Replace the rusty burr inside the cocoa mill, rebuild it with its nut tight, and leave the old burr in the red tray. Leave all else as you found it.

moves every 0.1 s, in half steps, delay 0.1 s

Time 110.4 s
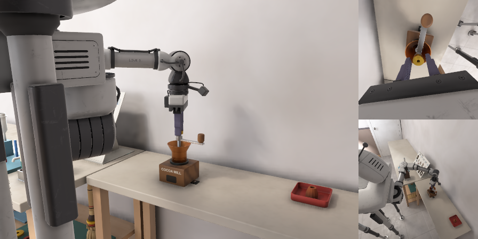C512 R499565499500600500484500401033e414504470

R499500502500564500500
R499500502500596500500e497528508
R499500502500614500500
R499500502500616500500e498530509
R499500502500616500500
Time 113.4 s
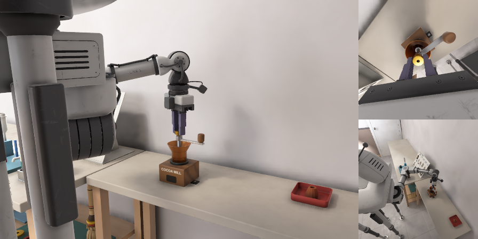C512 R500565499500600500553500415026e414524475

R500500500500498500511e498494499
R500500500500494500500e497490498
R500500500500482500500
R500500500500466500500
R500500500500434500500
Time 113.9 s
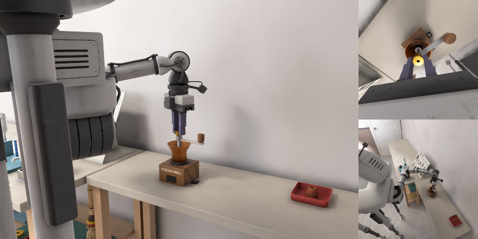C512 R500565499500600500560500420026e414522475

R500500500500404500500e498482496
R500500500500388500500
R500500500500384500500e499472494
R500500500500384500500
R500500500500384500500e498472493
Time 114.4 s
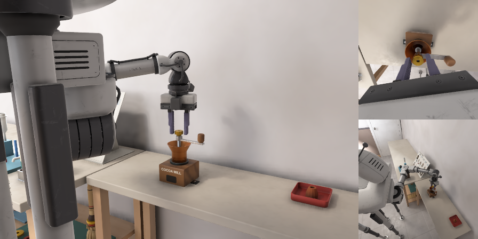C512 R500565499500600500600500497037e414517473

R498502499500384500500
R500500500500384500500e500472493
R500500500500384500500
R499498502502384501500e502466491
R500500500500384500500
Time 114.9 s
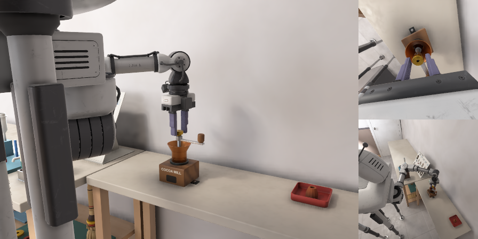C512 R499565499500600500553500585037e414510472

R501500498501384498500e501464488
R500500500501382498500
R500498500500384500500e501494498
R500500500500384500500
R500502500500384500500
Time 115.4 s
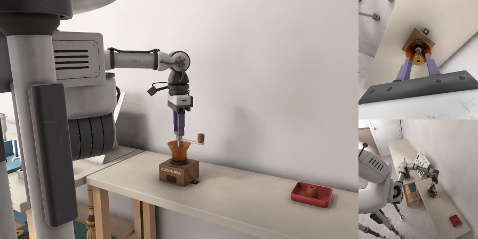C512 R499565499500600500453500588037e414505470

R500500500500384500500e499504502
R500498500500384500500
R502500501501384498500e499506502
R500500500501384498500e500502500
R500500500500384500500
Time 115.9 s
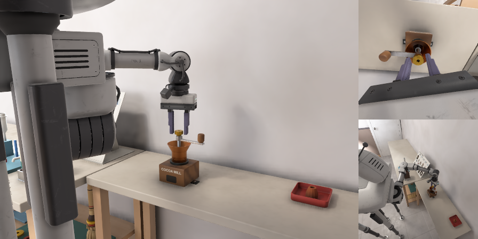C512 R500565499500600500400500503037e414505470

R500500500500384500500e497504500
R500500500501384498500
R500500500501384498500
R500500500500382500500e501492498
R500500500498390499500e499504502
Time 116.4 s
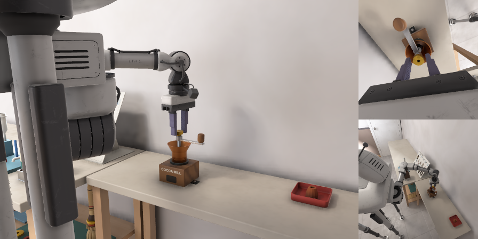C512 R499565499500600500447500415037e414504470

R500500500500430500500
R500500500500474500500
R501500498500496500500
R500500500
hold
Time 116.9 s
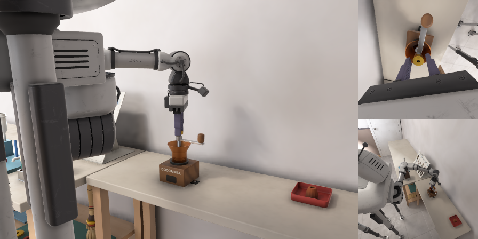C512 R499565499500600500487500401037e414504470

R500500500500502500463
hold
R500500500500506500500
R500500500500516500500
R500500500500532500500
R500500500500566500500
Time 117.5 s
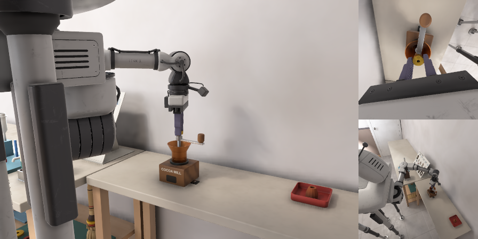C512 R499565499500600500478500402027e414505470

R500500500500598500500e497528508
R500500500500612500500
R499500502500616500500e501528508
R499500502500616500500
R499500502500616500500e498526506
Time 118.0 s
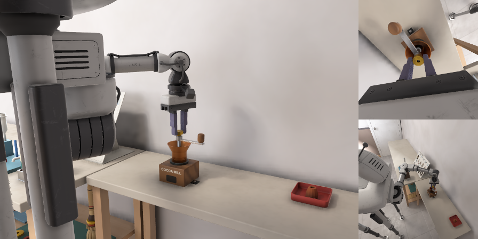C512 R499565499500600500410500456027e413513472

R499500502500616500500
R499500502500616500500e501524506
R499500502500616500500
R499500502502616501500e504520505
R500500500502616501500
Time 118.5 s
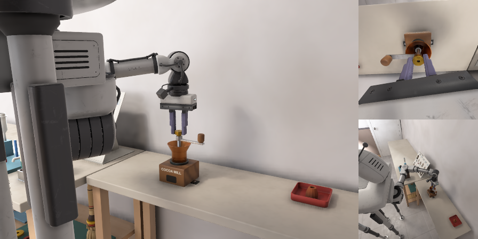C512 R499565499500600500417501556027e414520474

R500500500502618501500e506514505
R502500501502618501500e501486498
R500500500502616501500e498480496
R500500500502616501500
R500498500502616501500e500516503
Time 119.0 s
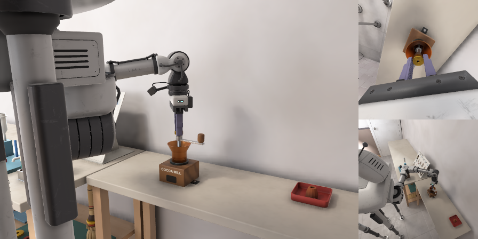C512 R499565499500600500507500600027e414521474

R500498500502618501500e498496499
R500498500500618500500e498482496
R500498500500616500500
R500498500500616500500e505512504
R500498500500616500500e502504501
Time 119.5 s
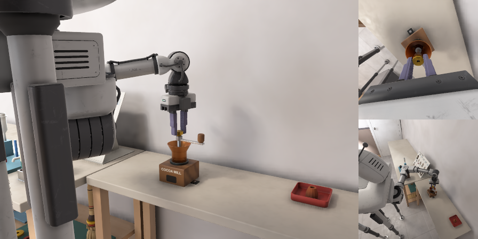C512 R499565499500600500590500544027e414522474

R500498500500616500500e500484497
R500498500500616500500e501488498
R500498500502616501500
R500498500502618501500e502518504
R498498499502610501500
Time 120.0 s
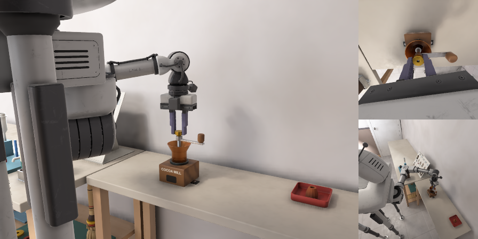C512 R500565499500600500583500444027e414523474

R498498499502570501500
hold
R500498500499504502500
hold
hold
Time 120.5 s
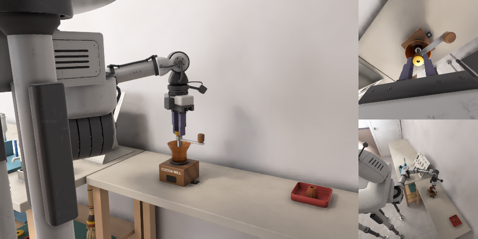C512 R500565499500600500553500415027e414524475

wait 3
R497496500
hold
hold
R498496499500498500510
R498496499500494500500
R498496499500484500500e501488498
R500498500500468500500
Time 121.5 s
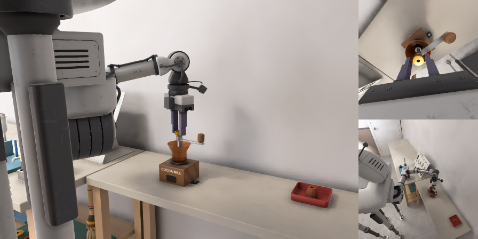C512 R499565499500600500557500418037e414523475

R500502500500434500500
R500502500500404500500e498480496
R500500500500388500500
R500498500500384500500e496478495
R500500500500384500500e495478494
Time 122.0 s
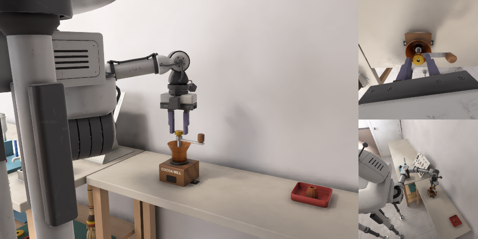C512 R499565499500600500599500486037e414519474

R500500500500384500500
R500500500501384498500e498474493
R500500500500384500500
R500500500500384500500e499470492
R500500500500384500500
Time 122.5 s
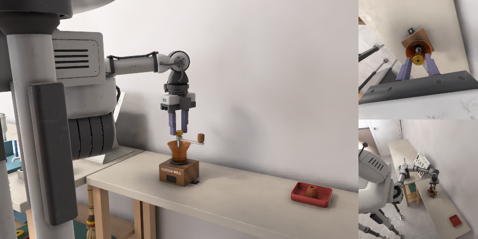C512 R499565499500600500562500579037e414513472

R500500500500382500500e500468490
R500498500501382498500
R500500500500384500500e503466490
R500500500500384500500e502486497
R502500501500384500500
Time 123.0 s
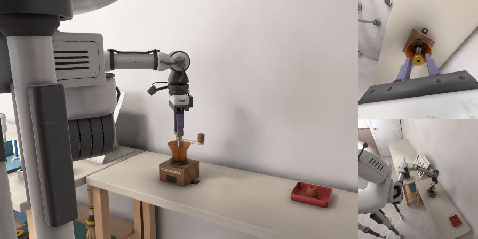C512 R499565499500600500462500593037e414505470

R500500500501384498500
R500500500501384498500e498500499
R500500500500384500500e498510503
R500500500498384499500
R500500500500384500500e502500501
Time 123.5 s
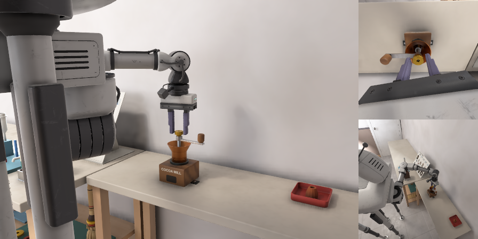C512 R499565499500600500401500514037e414505470

R500500500500384500500
R500500500501384498500e500494497
R500500500501384498500e497506500
R500500500500384500500
R500500500498384499500
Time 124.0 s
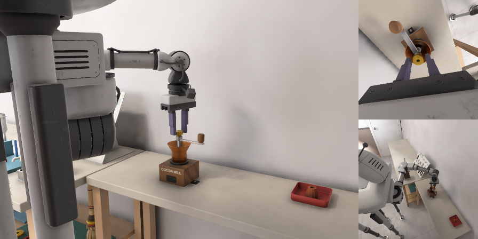C512 R499565499500600500438500421037e414505470

R500500500501392498500e503470490
R500500500500430500500
R500500500500472500500
hold
hold
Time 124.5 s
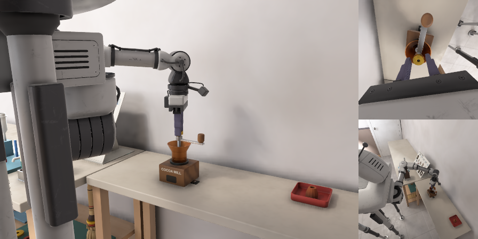C512 R499565499500600500486500401037e415501469

R500498500500502500463
R500500500500506500500
R500500500500518500500
R500500500500534500500
R500500500500566500500e498518506
R500500500500596500500
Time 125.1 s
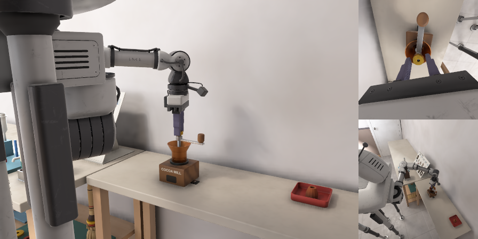C512 R499565499500600500468500405037e414503469

R500500500500612500500e497532510
R500502500500614500500
R500500500502616501500e498530509
R500500500500616503500
R500502500499616502500e500526507
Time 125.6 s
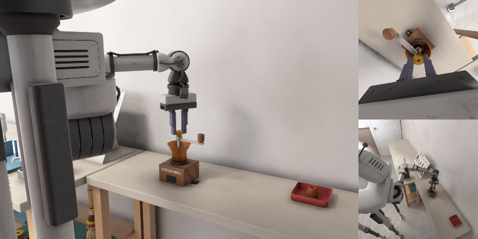C512 R499565499500600500403500476026e413512472

R500502500499616502500
R500502500500616500500e501522506
R500502500500616500500
R498502499499616502500
R498502499500616503500e505522506
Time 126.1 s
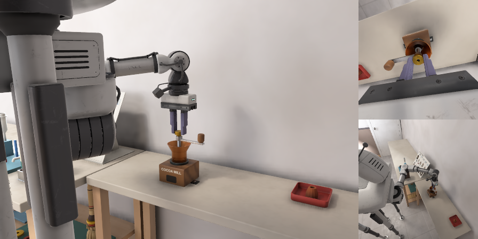C512 R500565499500600500430500572026e414519474

R498502499502616501500
R497502500502616501500e500516503
R499502502500616503500e501486498
R499502502499616502500e500482497
R499502502500616500500
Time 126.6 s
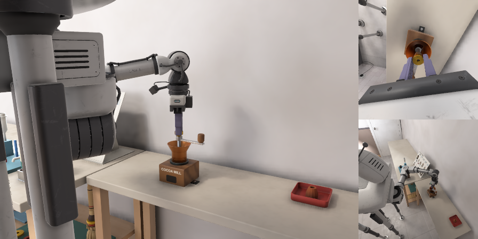C512 R499565499500600500527500596026e414520474

R499502502500616500500e500518503
R499502502502616501500e502506501
R499502502502616501500e498484496
R499502502500616500500e500486497
R499502502500616500500
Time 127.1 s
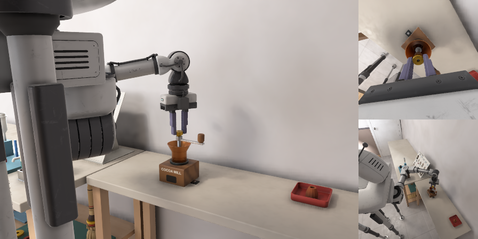C512 R499565499500600500597500525026e414520474

R499502502500616500500e502520504
R499502502502616501500e501490498
R499502502502616501500e500484497
R499502502502608501500e498496499
R499502502500570503500
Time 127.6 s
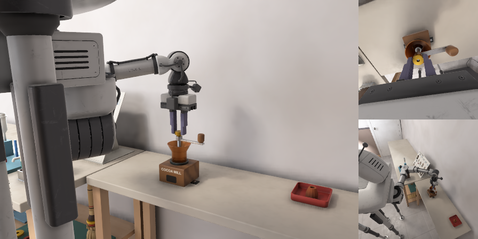C512 R499565499501600500570500429026e414521474

hold
hold
hold
R500502500500498500511
R500502500500494500500
R500502500500482500500
